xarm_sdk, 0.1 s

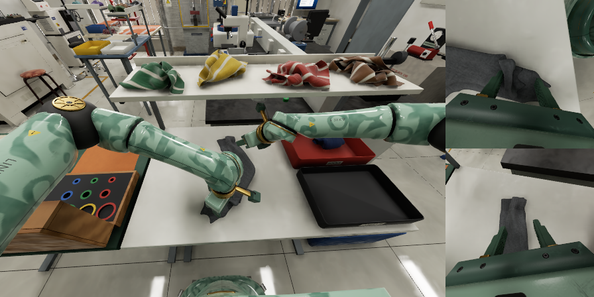R 587 -116 89, 55 33 -77, 50 -87 -1, 55. L 365 -18 15, 3 -2 -100, -80 60 -3, 64. Base. Head -3 48. Camera 172 -4 505, 67 -3 -74, -5 -100 0
right.set_servo_cartesian([587.3, -116.4, 89.1, -179.2, -39.9, 29.3])
right.set_gripper_position(427)
left.set_servo_cartesian([365.2, -18.2, 15.4, -178.1, 0.1, -127.2])
left.set_gripper_position(497)
base.move(0.0, 0.0, 0.0)
head.move(-2.9, 47.9)

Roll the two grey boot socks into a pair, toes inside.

right.set_servo_cartesian([587.5, -116.2, 89.0, -179.2, -39.9, 29.3])
left.set_servo_cartesian([365.8, -16.3, 15.9, -178.2, 0.1, -127.3])
base.move(0.0, 0.1, 0.0)
head.move(-3.1, 48.0)
